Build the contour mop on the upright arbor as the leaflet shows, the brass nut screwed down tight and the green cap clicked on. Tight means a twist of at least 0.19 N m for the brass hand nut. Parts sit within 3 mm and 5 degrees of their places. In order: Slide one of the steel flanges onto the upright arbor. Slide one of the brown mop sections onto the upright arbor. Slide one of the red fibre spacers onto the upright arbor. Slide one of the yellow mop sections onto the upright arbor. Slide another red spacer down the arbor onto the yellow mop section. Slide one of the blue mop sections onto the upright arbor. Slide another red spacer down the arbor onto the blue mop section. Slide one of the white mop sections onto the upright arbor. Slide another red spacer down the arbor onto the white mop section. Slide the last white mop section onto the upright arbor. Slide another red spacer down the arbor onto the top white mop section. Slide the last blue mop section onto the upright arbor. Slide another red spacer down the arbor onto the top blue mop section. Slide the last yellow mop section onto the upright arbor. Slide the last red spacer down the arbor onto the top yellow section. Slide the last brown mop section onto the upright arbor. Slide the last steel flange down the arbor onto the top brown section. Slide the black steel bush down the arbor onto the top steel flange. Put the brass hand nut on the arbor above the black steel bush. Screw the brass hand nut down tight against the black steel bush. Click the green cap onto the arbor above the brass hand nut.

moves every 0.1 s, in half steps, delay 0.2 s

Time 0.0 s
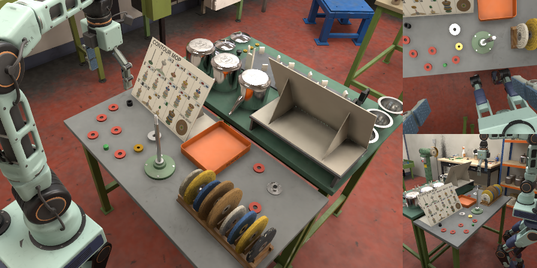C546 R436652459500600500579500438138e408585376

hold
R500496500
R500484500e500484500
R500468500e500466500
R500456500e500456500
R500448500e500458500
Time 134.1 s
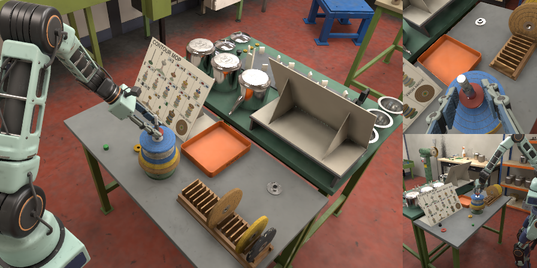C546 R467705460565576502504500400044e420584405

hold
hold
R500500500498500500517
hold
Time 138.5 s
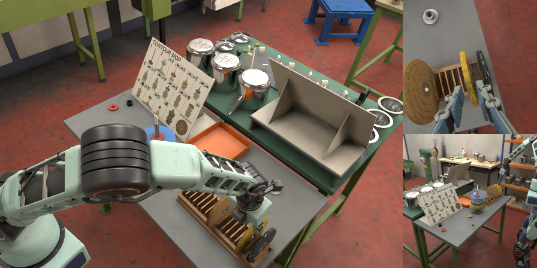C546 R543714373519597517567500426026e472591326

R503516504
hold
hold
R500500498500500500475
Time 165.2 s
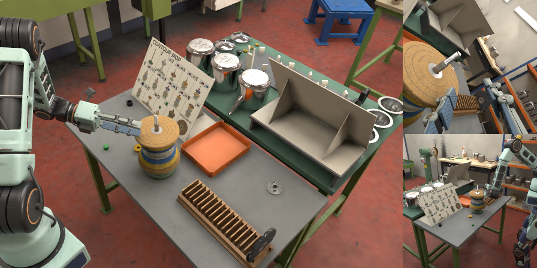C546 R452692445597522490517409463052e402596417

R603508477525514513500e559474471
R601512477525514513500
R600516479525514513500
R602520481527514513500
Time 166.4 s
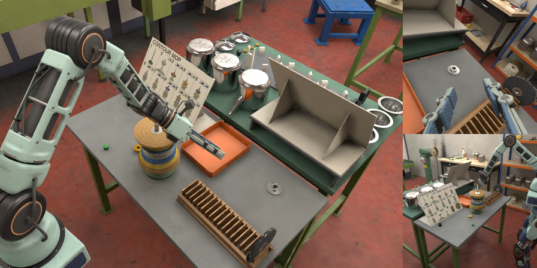C546 R521705434581556482516451414052e440592405

R591554504522514508500e568552492
R589556504524514507500e569556488
R591554504524514507500
R589554508522512508500
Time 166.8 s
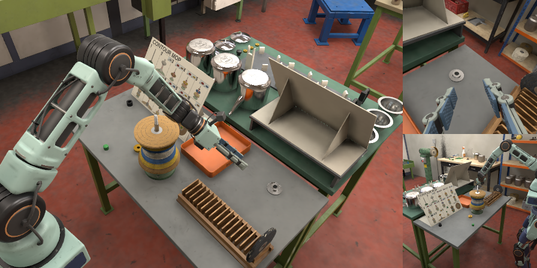C546 R539715434575563483509464407052e454603405

R591554508522512506500
R589556508522514506500
R583558507522514506500
R571560508522512506500
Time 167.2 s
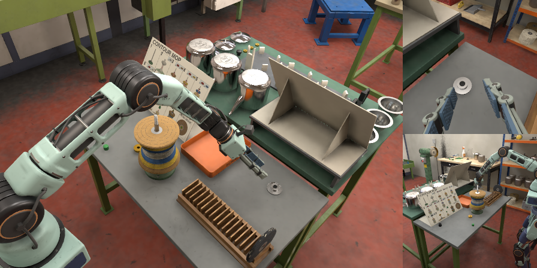C546 R562728435569571486498482402052e468617401

R546552507519510504500
R524538505515506503500
R505520505509502502500
hold
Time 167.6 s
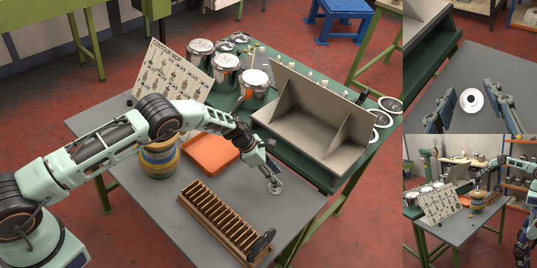C546 R577740436564576489488496401052e479636396

R498502502
hold
R500502502
R498512502
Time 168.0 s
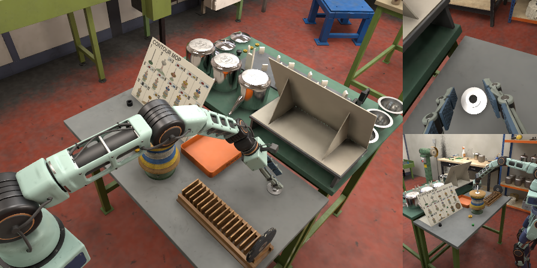C546 R578743436563577491487500401052e480638395

R498524502
R498534502
R500536502
R500532500
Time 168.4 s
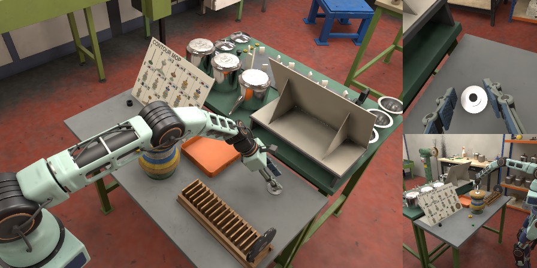C546 R578745436563577491487500401052e480640396

R500524500
R500512500
hold
hold
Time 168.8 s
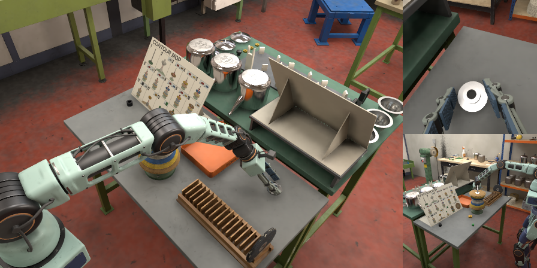C546 R578752437563577491487500401052e480647397

R498500500500500500471
R500500500
R500500500
hold
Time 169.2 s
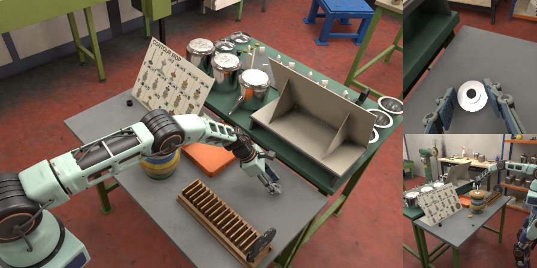C546 R578752437563577491487500401049e479647397

hold
hold
R500498500
R500478500500500500490
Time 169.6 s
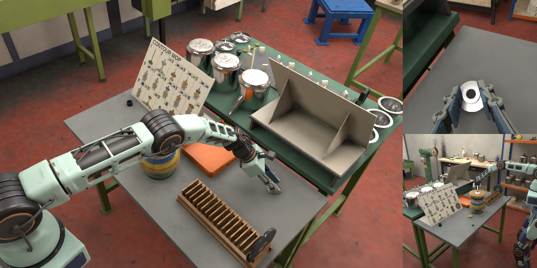C546 R578752437563577491487500401031e479647397

R496456501e503458493
R477436507e493428495
R453428510
R432428516
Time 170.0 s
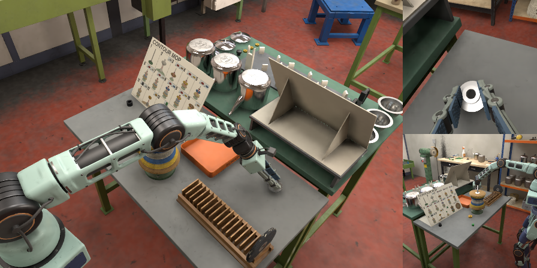C546 R577746437564577492487500401031e480642396

R418434517
R410434519
R410436519
R408436519e453424500
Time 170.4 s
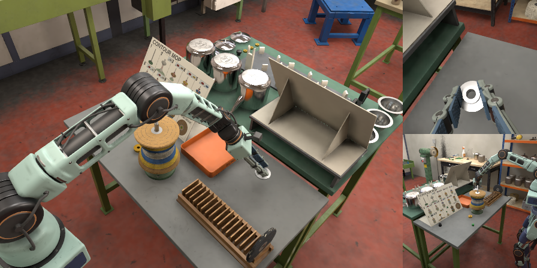C546 R564733440564577492488501401031e472621399

R408436519498502502500e454430495
R412438518e452436496
R410438521
R410440521
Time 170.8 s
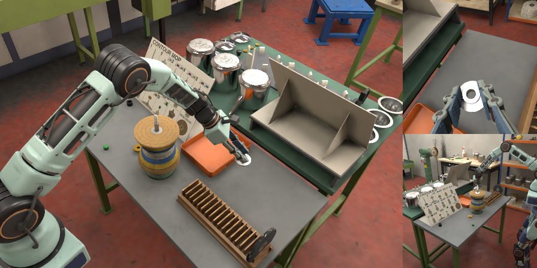C546 R544719444564577492487500401031e461604400

R406438521
R408440519
R406440521
R408440521
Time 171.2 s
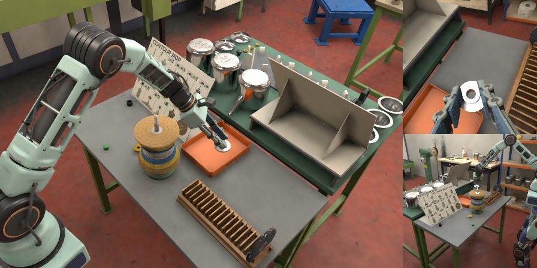C546 R524706448563577492487500401031e449591398

R406440521
R406444520e460468484
R406446521e462472483
R404446522e459476488
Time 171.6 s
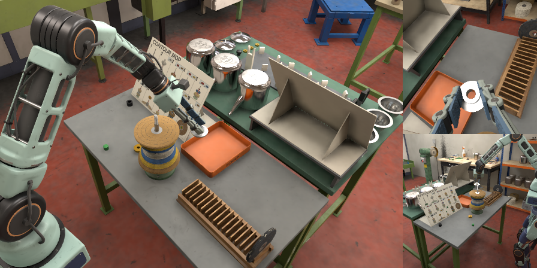C546 R502691453563577492487500401031e438582395

R404446522e459480490
R404452522500500498500e462484494
R412464518
R430482517
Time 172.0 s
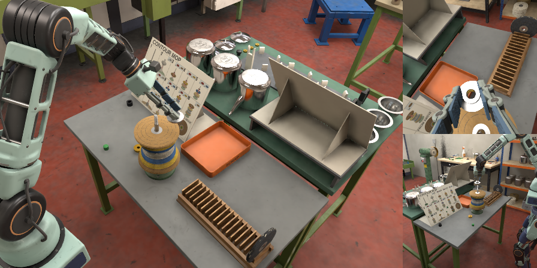C546 R483681457563577492487500401031e429576392

R449496513
R475502507
hold
hold
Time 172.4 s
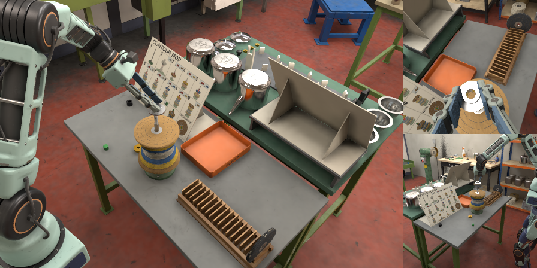C546 R468676460564577492487500401031e423575392

hold
R498514498
R498526498
R500532498
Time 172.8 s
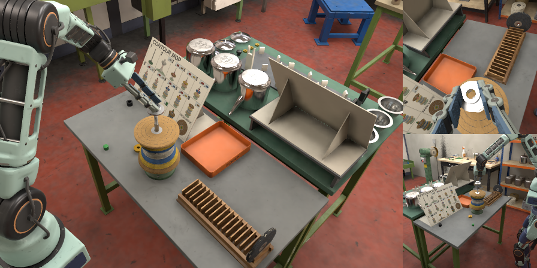C546 R467676460564577492487500401031e423575393

R498534500
R498542500
R500552500
R500556500
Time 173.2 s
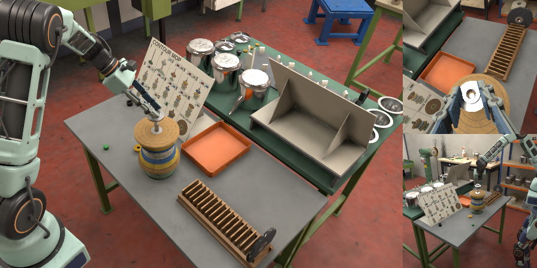C546 R466684460564577491487500401031e423577395

R500556498
R498546498
R500532498
R500518498
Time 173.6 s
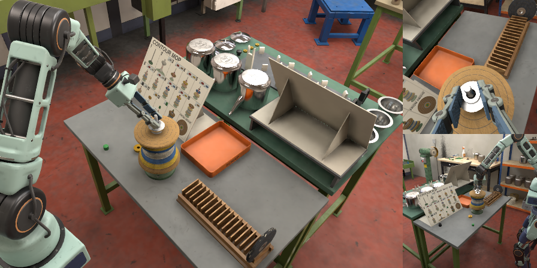C546 R467695460564576491487500401031e424582402

hold
hold
R500500500500500500517
hold
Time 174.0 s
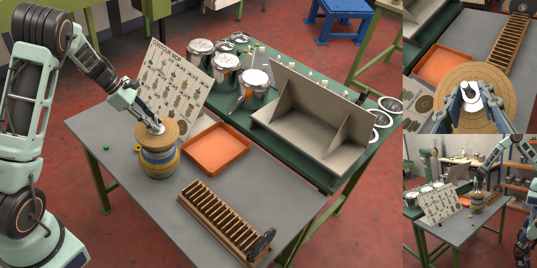C546 R467699460564576492487500401031e424584404

hold
R500500500
R498498500
R484486501
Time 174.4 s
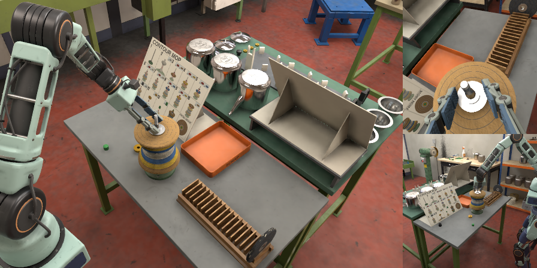C546 R467699460564576492487500401048e424584404

R469472507
R454468516498492500500
R449474529498482500500e488490490
R448492556500472500500
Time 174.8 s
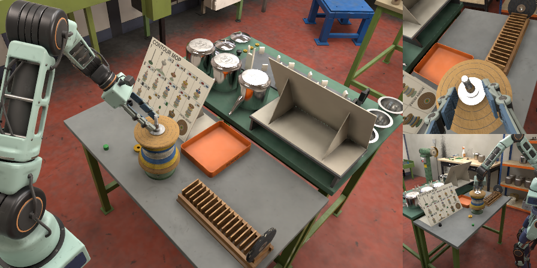C546 R462695461564576492488500401048e423582403

R449512580500466500500
R454528593500464500500
R461534596500464500500
R467538595500462502500
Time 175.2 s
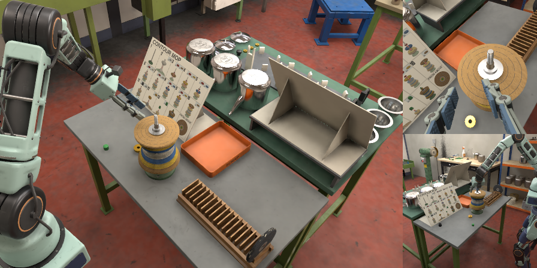C546 R452694472564577504507499400048e420583404

R469544594500460502500
R470550594502460500500
R472554592502462500500e504552540
R472556592502462502500e508556537
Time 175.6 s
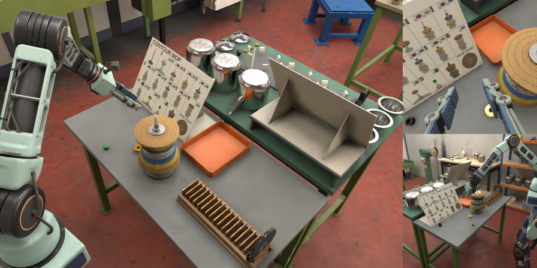C546 R444702493560577521534499406048e418592413

R472558592502462502500e505558536
R470556592502462502500e505562534
R470556592502460502500
R472558592502460502500
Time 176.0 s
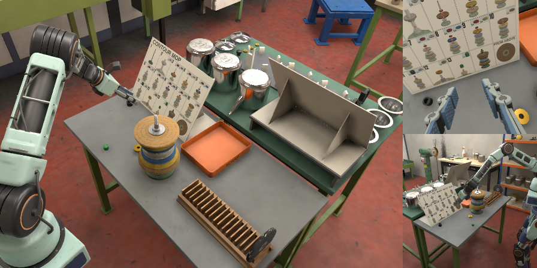C546 R437716515551577538561499421048e419605422

R472558592502460502500
R472558590502462502500
R472556590504462501500
R473556585504462501500
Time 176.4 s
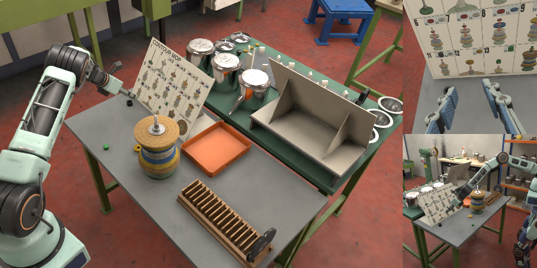C546 R430728536538578551581499441048e420621429

R477554574504466499500
R488542550504474499500
R495530526502482502500
R500514510502490502500
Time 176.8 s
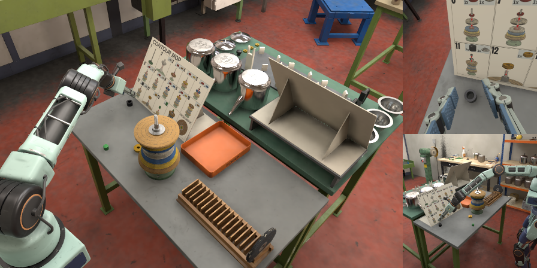C546 R425741552524577559593499464048e420644433

hold
hold
hold
R502512500
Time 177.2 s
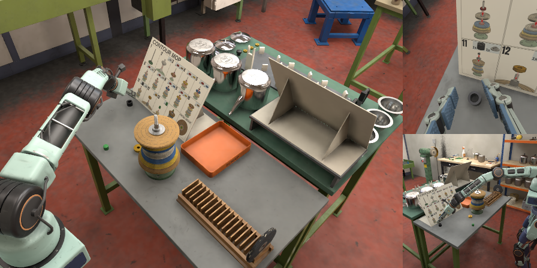C546 R424743554519577561595500470048e421651433

R502526500
R500538500
R500540500
R500532500
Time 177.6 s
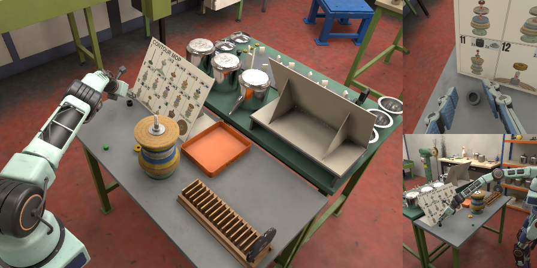C546 R425746554519577561595500470048e421653433

R500524500
R498514500
R498504500
hold
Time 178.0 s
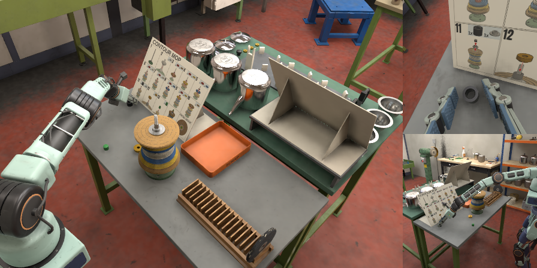C546 R425753554519577561595500470048e419660433

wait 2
R502500500500500500471
hold
R500500500
hold
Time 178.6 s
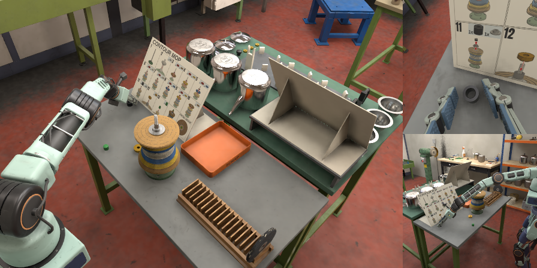C546 R425753554519577561595500470048e419661433

hold
hold
hold
hold
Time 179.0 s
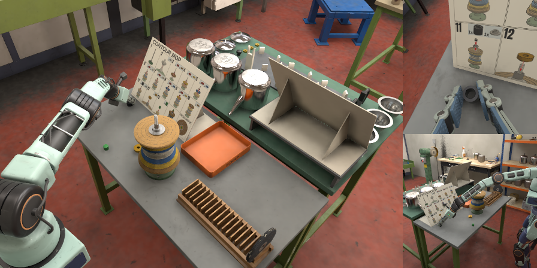C546 R425753554519577561595500470027e419661433

R500490500500500500490
R500470500
R504448491500504500500e519440504
R511436473498510498500
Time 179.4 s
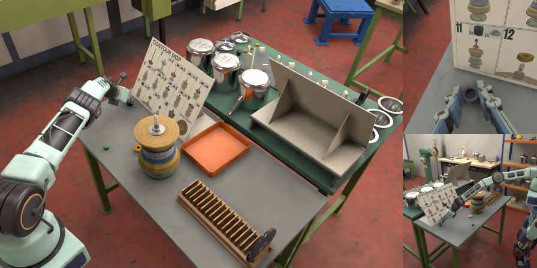C546 R424752554519577561595500470027e419660433

R519432453498514500500
R527434435498516500500
R535436423498516498500
R536438419498518498500e510390469
